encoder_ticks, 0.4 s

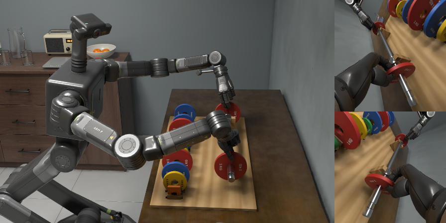R joints 83 33 -52 59 95 -79 -81, 667 -213 141, 34 3 -94, -5 100 1, 5, tips 15 37 124, 24 57 125, 7 57 125, -10 43 56, -22 42 51. L joints 86 38 -59 59 101 -77 -82, 661 246 141, 34 -1 -94, 2 100 -1, 5, tips 15 -36 124, 24 -57 125, 6 -56 125, -10 -43 56, -22 -41 51. Torso joints 192. Base. Camera 615 -1563 951, -12 90 -42, 99 11 -3
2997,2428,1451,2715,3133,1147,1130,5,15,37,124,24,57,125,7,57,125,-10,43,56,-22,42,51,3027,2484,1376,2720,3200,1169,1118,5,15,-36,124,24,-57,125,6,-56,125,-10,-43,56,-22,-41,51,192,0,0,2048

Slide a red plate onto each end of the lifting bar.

2999,2402,1439,2749,3115,1171,1185,0,23,88,87,18,28,109,4,28,105,-10,43,56,-22,42,51,3032,2461,1363,2756,3185,1195,1172,0,23,-88,86,17,-27,108,5,-31,107,-10,-43,55,-21,-41,51,192,0,0,2048
